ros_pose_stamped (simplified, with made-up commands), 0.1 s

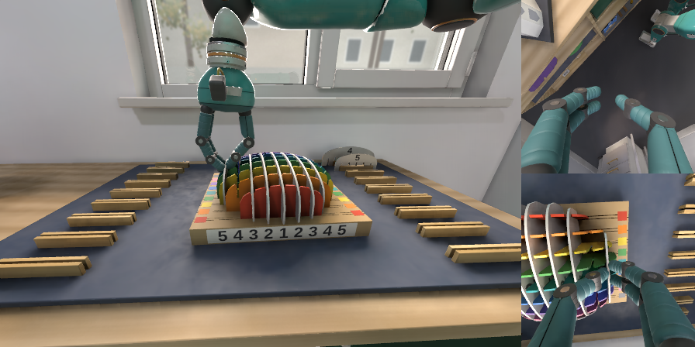R 507 -86 106, 2 7 -100, 28 96 8, 0, tips 0 -7 146, 12 8 147, -12 9 147. L 243 477 259, 5 2 -100, -90 -44 -6, 20, tips 0 19 145, 12 -18 147, -12 -18 147. Base. Head -21 21. Camera 185 -33 205, 87 -33 -36, -35 -94 0
right_pose: {position: {x: 0.5071, y: -0.0864, z: 0.1057}, orientation: {x: 0.142, y: 0.989, z: 0.038, w: 0.005}}
right_gripper: {position: 0.0000}
right_thumb: {thumb_x: 0.0000, thumb_y: -0.0073, thumb_z: 0.1459}
right_index: {index_x: 0.0115, index_y: 0.0084, index_z: 0.1467}
right_middle: {middle_x: -0.0115, middle_y: 0.0086, middle_z: 0.1468}
left_pose: {position: {x: 0.2435, y: 0.4767, z: 0.2588}, orientation: {x: -0.849, y: 0.528, z: -0.017, w: 0.024}}
left_gripper: {position: 0.0200}
left_thumb: {thumb_x: 0.0000, thumb_y: 0.0192, thumb_z: 0.1453}
left_index: {index_x: 0.0115, index_y: -0.0179, index_z: 0.1466}
left_middle: {middle_x: -0.0115, middle_y: -0.0179, middle_z: 0.1469}
base: {forward: 0.0000, left: 0.0000, turn_left: 0.000}
head: {pan: -0.358, tilt: 0.367}

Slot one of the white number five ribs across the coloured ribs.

right_pose: {position: {x: 0.5073, y: -0.0864, z: 0.1058}, orientation: {x: 0.142, y: 0.989, z: 0.038, w: 0.005}}
right_gripper: {position: 0.0019}
right_thumb: {thumb_x: 0.0000, thumb_y: -0.0093, thumb_z: 0.1459}
right_index: {index_x: 0.0115, index_y: 0.0104, index_z: 0.1467}
right_middle: {middle_x: -0.0115, middle_y: 0.0116, middle_z: 0.1468}
left_gripper: {position: 0.0201}
left_thumb: {thumb_x: 0.0000, thumb_y: 0.0193, thumb_z: 0.1452}
left_index: {index_x: 0.0115, index_y: -0.0180, index_z: 0.1465}
left_middle: {middle_x: -0.0115, middle_y: -0.0181, middle_z: 0.1468}
head: {pan: -0.356, tilt: 0.367}
